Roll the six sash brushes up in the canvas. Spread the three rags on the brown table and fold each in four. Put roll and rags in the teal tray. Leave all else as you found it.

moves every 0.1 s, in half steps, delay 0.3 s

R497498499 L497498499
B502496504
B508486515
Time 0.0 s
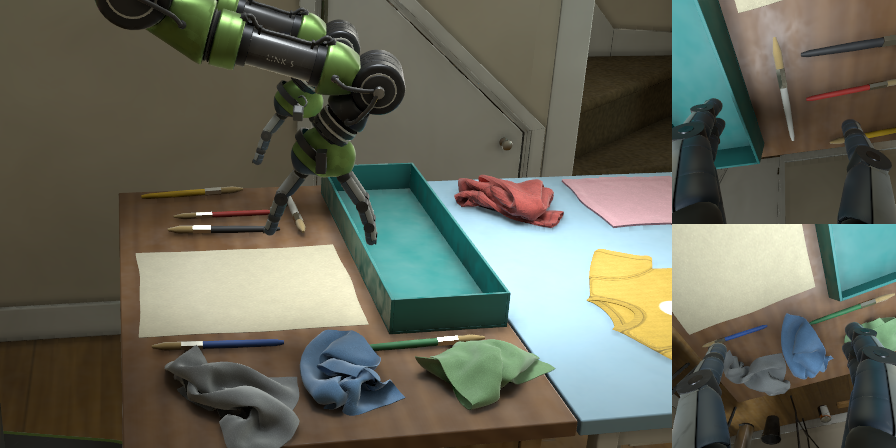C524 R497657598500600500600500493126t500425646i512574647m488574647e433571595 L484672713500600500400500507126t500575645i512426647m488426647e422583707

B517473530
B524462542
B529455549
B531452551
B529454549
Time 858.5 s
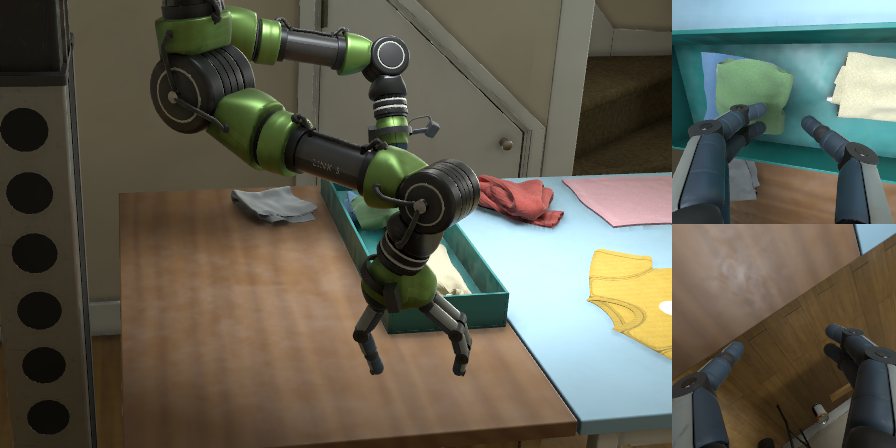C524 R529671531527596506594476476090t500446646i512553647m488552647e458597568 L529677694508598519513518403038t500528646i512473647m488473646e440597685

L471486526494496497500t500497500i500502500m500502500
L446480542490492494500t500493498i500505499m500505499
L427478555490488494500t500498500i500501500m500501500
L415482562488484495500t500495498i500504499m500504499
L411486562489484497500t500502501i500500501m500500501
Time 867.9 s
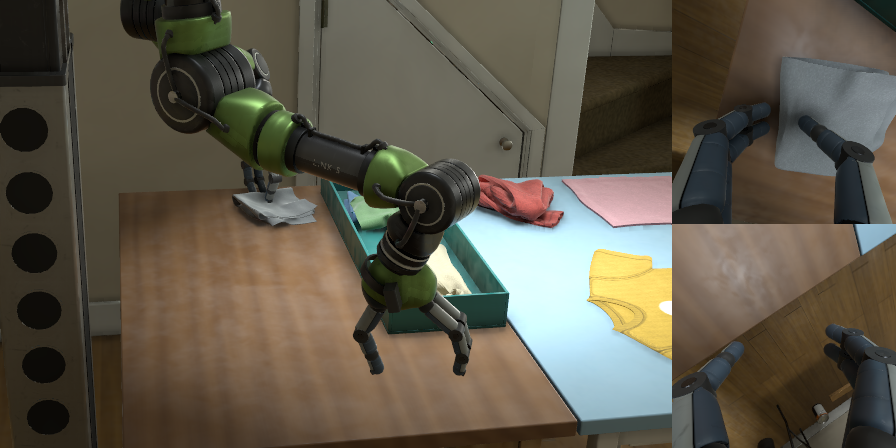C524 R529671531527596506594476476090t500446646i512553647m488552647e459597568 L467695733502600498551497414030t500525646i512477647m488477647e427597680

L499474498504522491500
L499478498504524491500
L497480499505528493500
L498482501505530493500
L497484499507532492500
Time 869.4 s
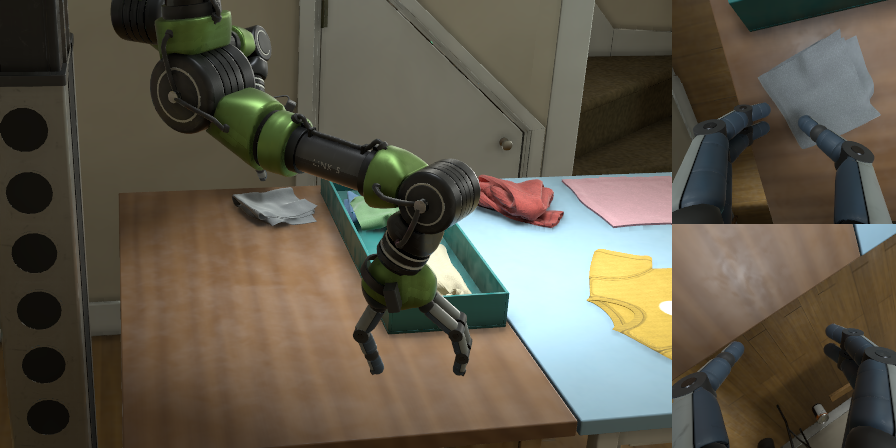C524 R529671531526596506594476476090t500446646i512553647m488552647e459597568 L467684732520598504489506401030t500524646i512477647m488477646e424597675

L497500499512540498500
L497500499514542497500
L499500498514542497500
L499500498512542498500
L500500500513542499500
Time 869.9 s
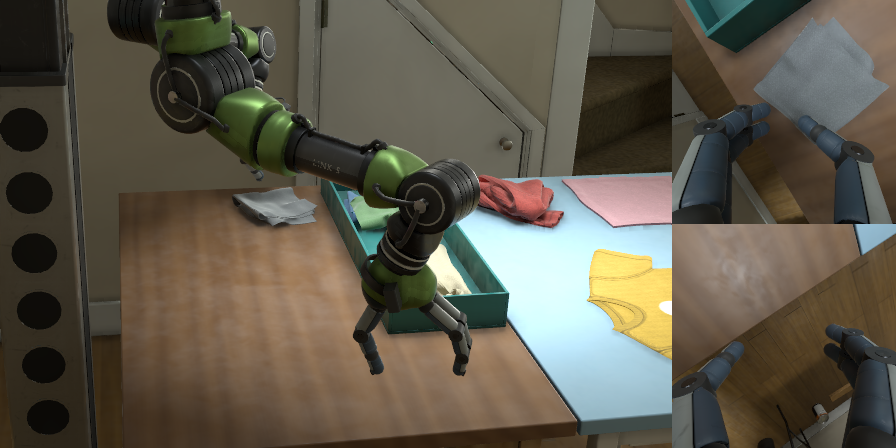C524 R529671531526596506594476476090t500446646i512553647m488552647e459597568 L467683732525597505459515410030t500524646i512477647m488477647e423597674

L498502501513542499500
L497502499513544499500
L497502499514542501500
L499502498514542501500
L499502498514542501500
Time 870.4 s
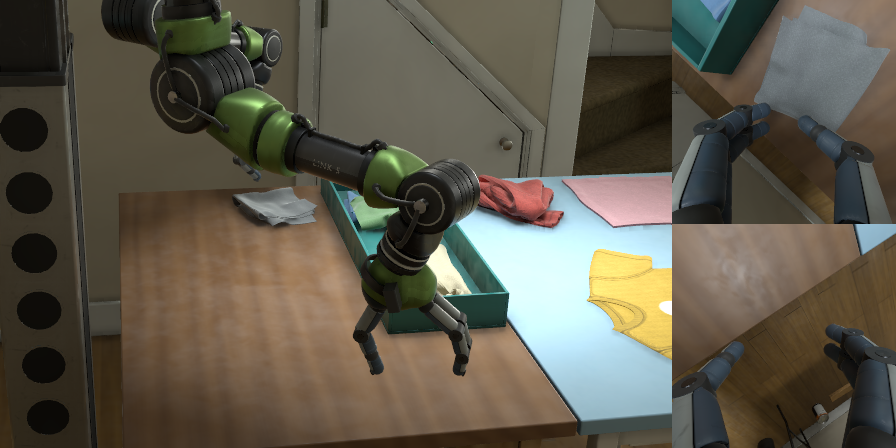C524 R529671531526596506594476476090t500446646i512553647m488552647e459597568 L468684732529596506433525430030t500524646i512477647m488477647e421597672

L500502500513544502500
L498502501514542504500
L498502501512542505500
L497502499512542505500
L498500501512542505500
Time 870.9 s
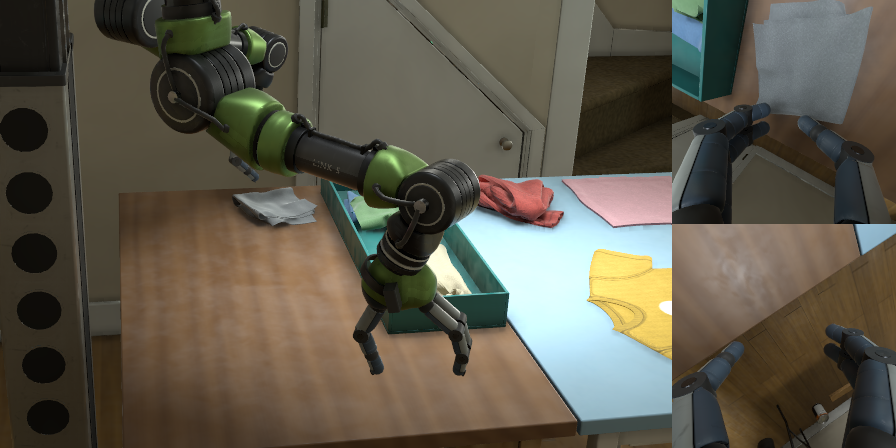C524 R529671531527596506594476476090t500446646i512553647m488552647e459597568 L468684732530595506412530463030t500524646i512477647m488477647e418596670

L497500499512542505500
L498500501511540508500
L498502501511540508500
L498502501508540507500
L498502501508540507500
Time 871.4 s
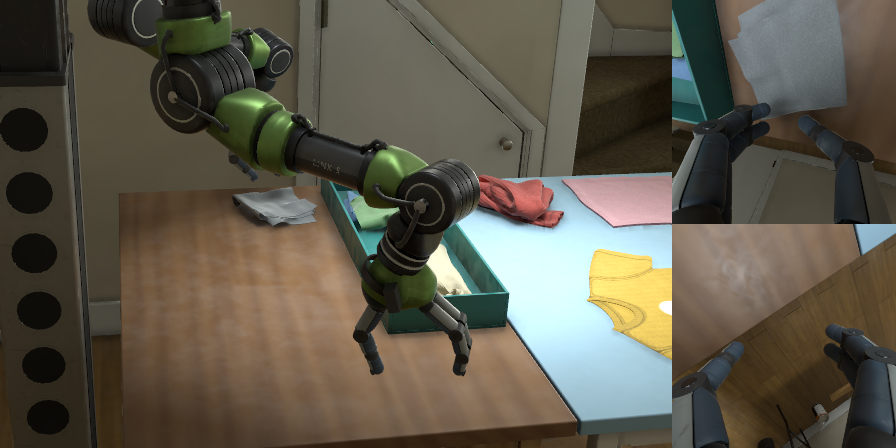C524 R529671531526596506594476476090t500446646i512553647m488552647e459597568 L468685732528596505404528496030t500524646i512477647m488477647e416596669

L498500501507540508500
L498500501507540508500
L498502501505540509500
L498502501505538509500
L498502501503538510500
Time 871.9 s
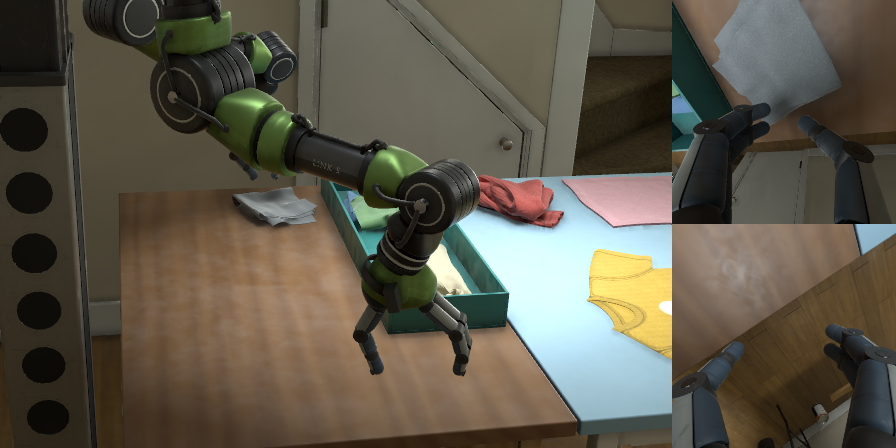C524 R529671531526596506594476476090t500446646i512553647m488552647e459597568 L468685732523597503406522527030t500524646i512477647m488477646e414595669

L497502502503536510500
L497502502503536510500
L497502502502536508500
L498502501500534509500
L498504501500534509500
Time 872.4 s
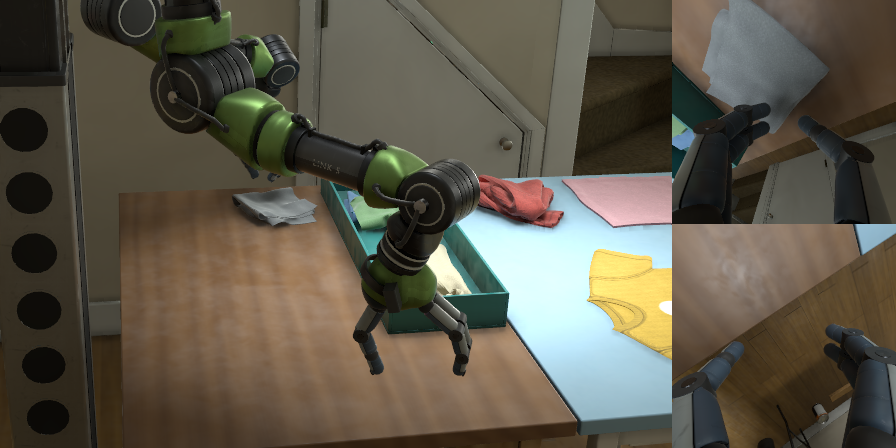C524 R529671531526596506594476476090t500446646i512553647m488552647e459597568 L467686732516599500417514555030t500524646i512477647m488477647e413595670

L499504503499534510500
L497504502498532508500
L497504504498530508500
L497504502498526505500
L498504501500520504500
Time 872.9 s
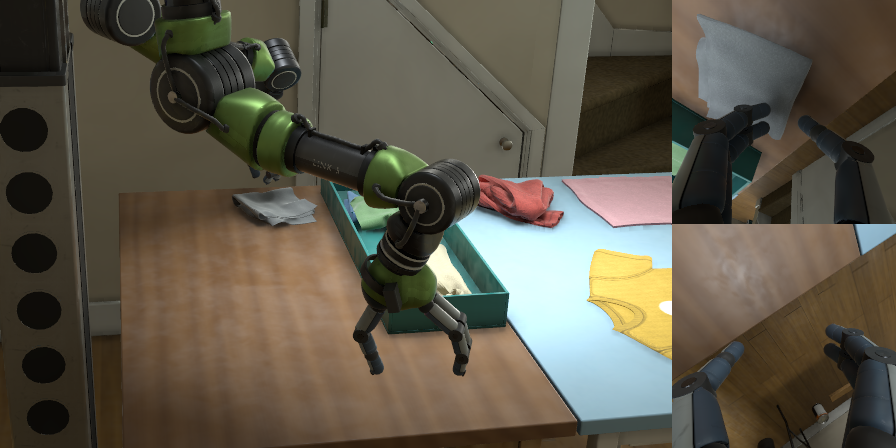C524 R529671531527596506594476476090t500446646i512553647m488552647e459597568 L467686732508600496434508575030t500524646i512477647m488477647e413596670

L497502499499512503500
hold
L498500501
hold
hold
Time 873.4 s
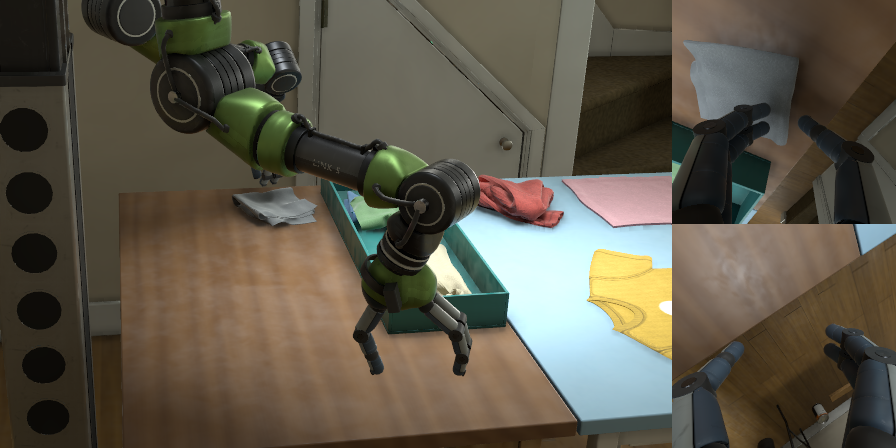C524 R529671531526596506594476476090t500446646i512553647m488552647e459597568 L467687732504600494447507584030t500524646i512477647m488477647e413596671

L500504500
L499510498
L501518497
L500524496
L501526497
L500528496
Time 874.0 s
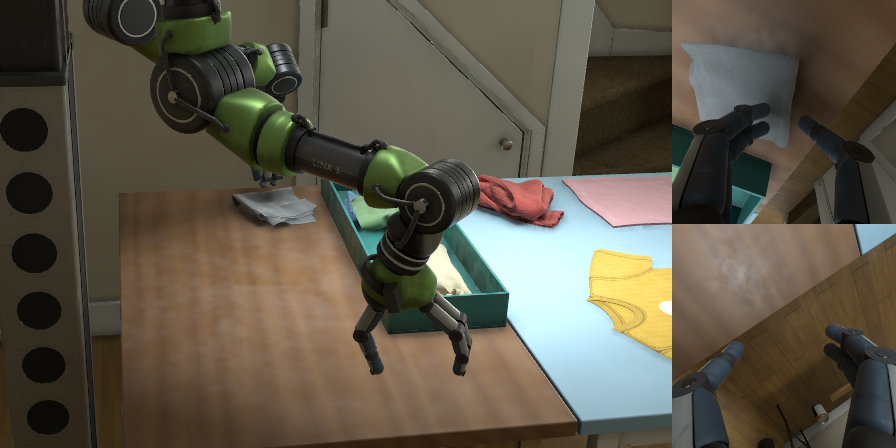C524 R529671531527596506594476476090t500446646i512553647m488552647e459597568 L467689732503600494447507585030t500524646i512477647m488477647e414596671

L502528495
L502526495
L501522497
L501516497
L499510498
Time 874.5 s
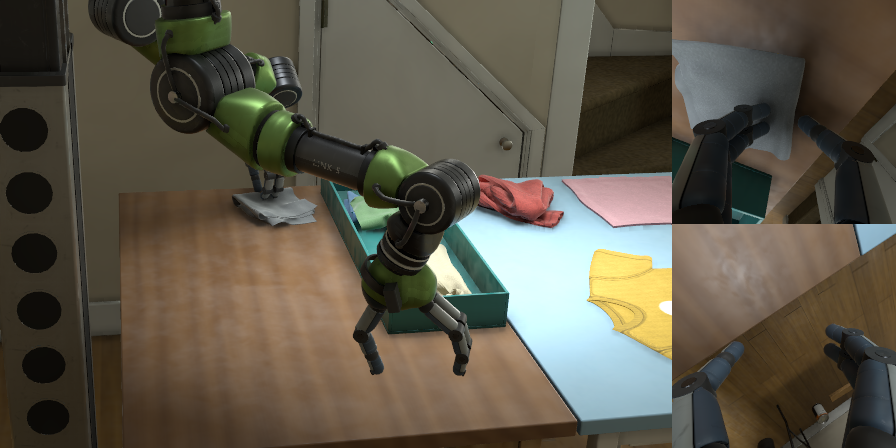C524 R529671531526596506594476476090t500446646i512553647m488552647e459597568 L468695731503600494447507585030t500524646i512477647m488477647e416596673

hold
hold
hold
Lt500494500i500505500m500505500
hold
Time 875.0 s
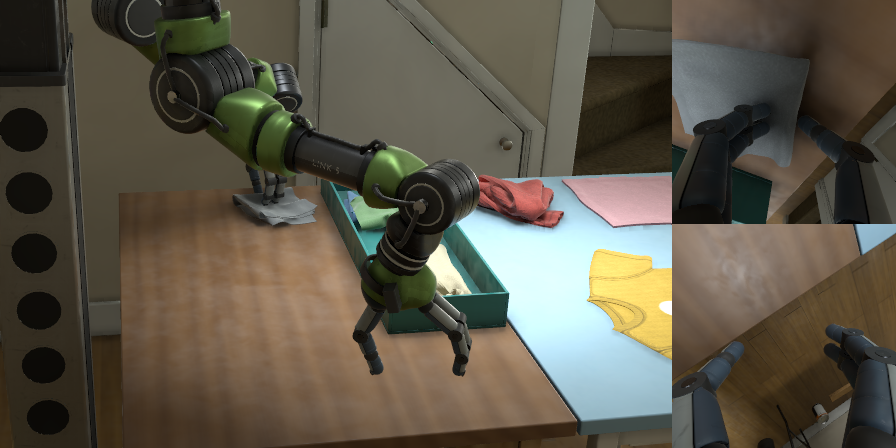C524 R529671531527596506594476476090t500446646i512553647m488552647e459597568 L468697731503600495447506585030t500524646i512477647m488477646e417596674

Li500505500m500505500
Lt500494500i500505500m500505500
Lt500495500i500505500m500505500
Lt500495500i500505500m500505500
Lt500495500i500505500m500505500
Lt500495500i500505500m500505500
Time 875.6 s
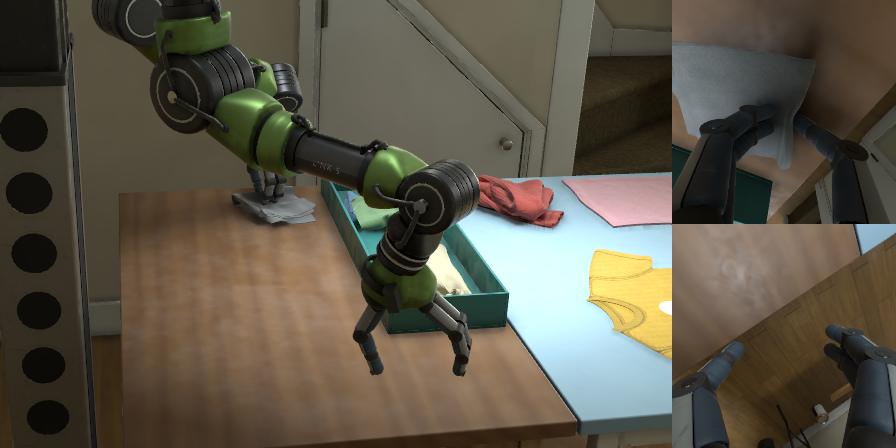C524 R529671531527596506594476476090t500446646i512553647m488552647e459597568 L468697731503600495447506585016t500517646i512483647m488483647e417596674

Lt500495500i500505500m500505500
Lt500494500i500505500m500505500
Lt500494500i500505500m500505500
Lt500494500i500506500m500506500
Lt500498499i500501499m500507499
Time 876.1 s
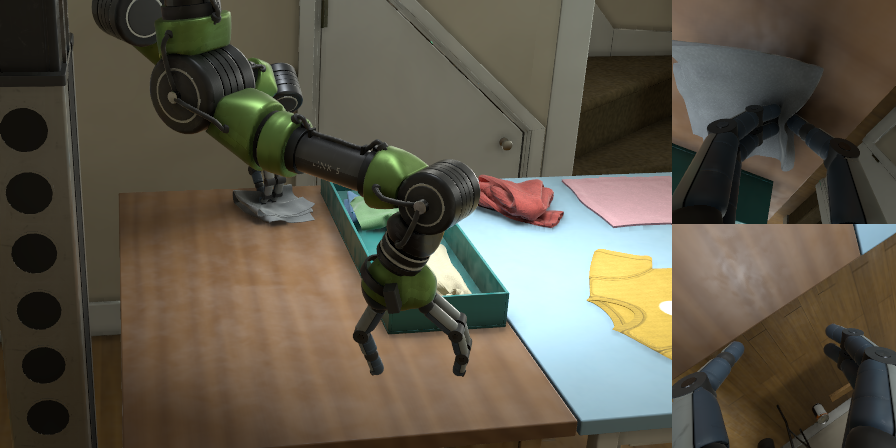C524 R529671531527596506594476476090t500446646i512553647m488552647e459597568 L468697731504600494447507585005t500511646i512488647m488489647e417596674

Lt500492497i500506498m500506498
R498498501 Lt500487494i500510496m500510496
Lt500483492i500513495m500512494
Lm500512495
hold
hold
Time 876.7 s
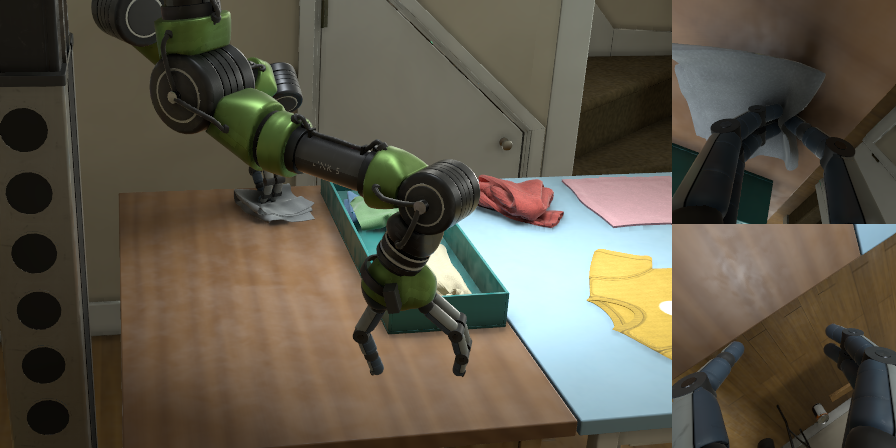C524 R529671531527596506594476476090t500446646i512553647m488552647e459597568 L468697731504600494447507585000t500508646i512491647m488491647e417596674

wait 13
L498494497
L499480494502500499500
L502460492503502498500
L505444488504502495500
L507436484506504494500
L510434481506506494500
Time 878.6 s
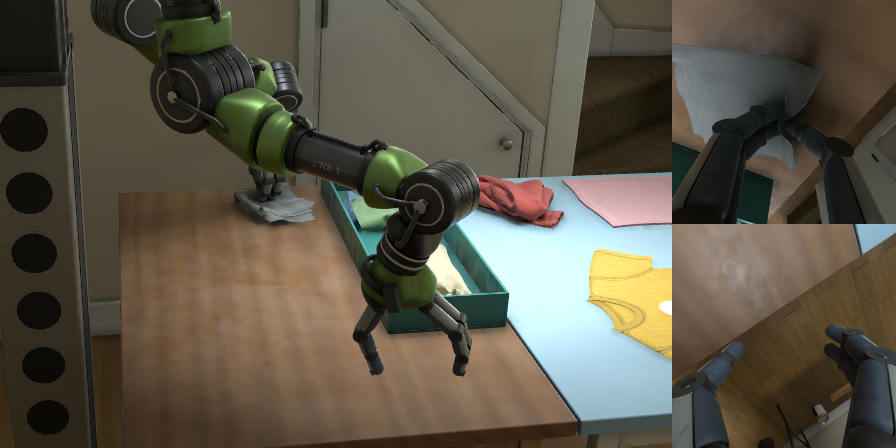C524 R529671531526596506594476476090t500446646i512553647m488552647e459597568 L468695730504600495447506585000t500506645i512492646m488492647e414596673

L513436479504508495500
L516436480504508495500
L519438480504510495500
L519438480504510495500
L520438479504512495500
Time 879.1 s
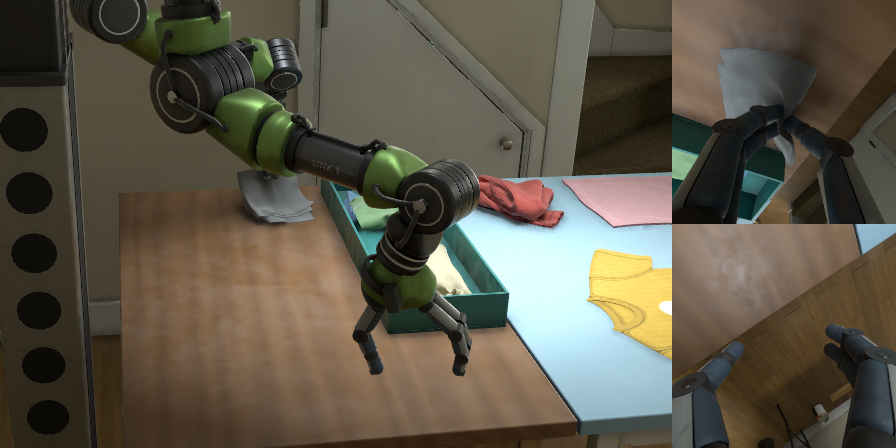C524 R529671531527596506594476476090t500446646i512553647m488552647e459597568 L471681727507600499451504587000t500506645i512492646m488492647e406594669

L520438479503512494500
L523440480503514494500
L524440482503514494500
L527440483504514495500
L526442485503514496500
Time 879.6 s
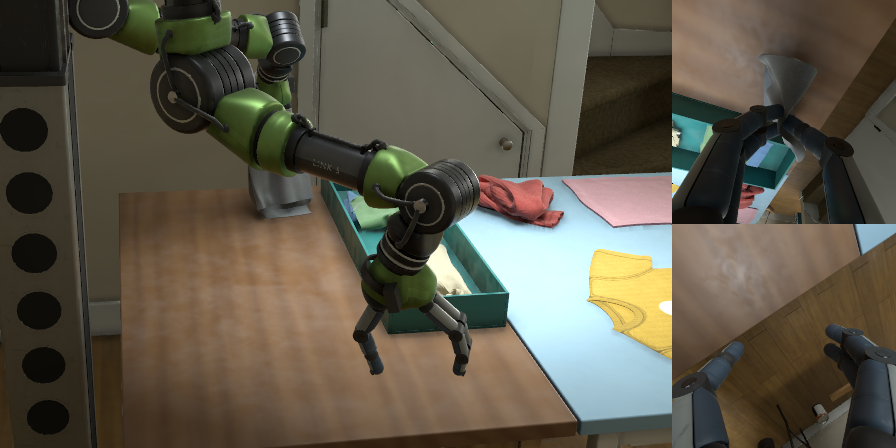C524 R529671531526596506594476476090t500446646i512553647m488552647e459597568 L476667722511599502459503591000t500506645i512492647m488492647e400592670

L523452487503514496500
L517462490501510497500
L509478495501506497500
hold
hold
